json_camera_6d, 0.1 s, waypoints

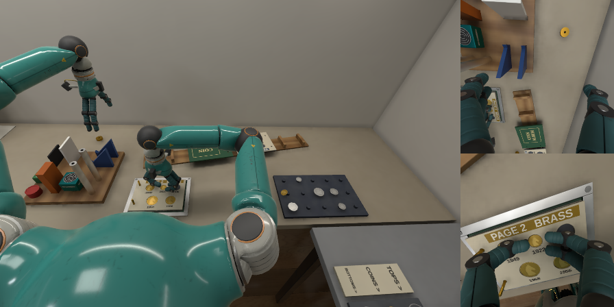R -245 125 769, -4 73 68, 98 17 -12, 21, tips 0 -20 130, 12 18 131, -12 19 131. L -485 -144 786, -6 73 68, -6 -68 73, 126, tips 0 83 140, 12 -82 142, -12 -82 142. Base. Camera 651, 6 -73 -68
{"right": {"position": [-0.245, 0.125, 0.769], "rotation": [0.198, -0.662, 0.723, 0.979, 0.165, -0.116], "gripper": 0.021, "thumb": [0.000, -0.020, 0.130], "index": [0.012, 0.018, 0.131], "middle": [-0.012, 0.019, 0.131]}, "left": {"position": [-0.485, -0.144, 0.786], "rotation": [-0.996, -0.002, -0.085, -0.061, -0.684, 0.727], "gripper": 0.126, "thumb": [0.000, 0.083, 0.140], "index": [0.012, -0.082, 0.142], "middle": [-0.012, -0.082, 0.142]}, "base": [0.000, 0.000, 0.000]}

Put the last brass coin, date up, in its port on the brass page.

{"right": {"position": [-0.248, 0.125, 0.769], "rotation": [0.209, -0.657, 0.724, 0.977, 0.176, -0.122], "gripper": 0.021, "thumb": [0.000, -0.020, 0.130], "index": [0.012, 0.018, 0.131], "middle": [-0.012, 0.018, 0.131]}, "left": {"position": [-0.485, -0.144, 0.786], "rotation": [-0.996, -0.002, -0.085, -0.061, -0.684, 0.727], "gripper": 0.126, "thumb": [0.000, 0.083, 0.140], "index": [0.012, -0.082, 0.142], "middle": [-0.012, -0.081, 0.142]}, "base": [0.000, 0.000, 0.000]}
